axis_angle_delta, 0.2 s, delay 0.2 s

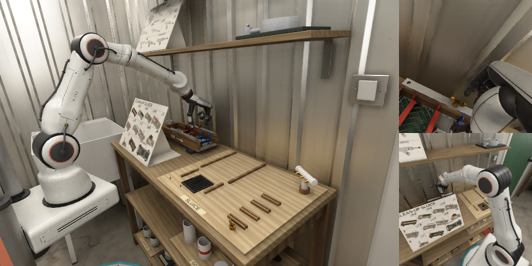R 761 -88 116, 5 8 -100, 92 -40 1, 46, tips 22 20 177, 22 113 178, 9 62 105, -14 57 94, -30 55 84. Base. Camera -213 -814 483, 76 57 -33, 58 -81 -7

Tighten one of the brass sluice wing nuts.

position: -0.4 0.1 0.2; rotation: 1.00 -0.05 0.09 15.4; thumb: 0.0 0.0 0.0; index: 0.0 0.0 0.0; middle: 0.0 0.0 0.0; ring: 0.0 0.0 0.0; little: 0.0 0.0 0.0
base: 0.0 0.0 0.0
